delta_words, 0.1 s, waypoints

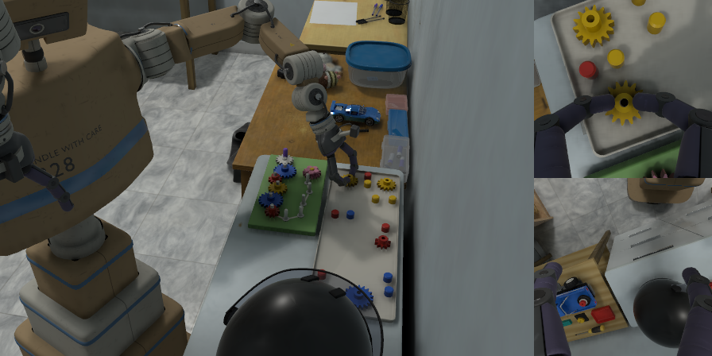R -326 499 547, 0 100 0, 56 0 83, 126, tips 0 -74 146, 0 74 147. L 208 843 1114, 47 85 -26, -50 1 -87, 16, tips 0 17 130, 0 -15 131. Base. Camera 856, 0 60 80, 100 0 0

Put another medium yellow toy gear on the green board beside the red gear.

R right 0 tipaway 0 L down 3 tipleft 1 close 2t500499500i500502499 B500500500
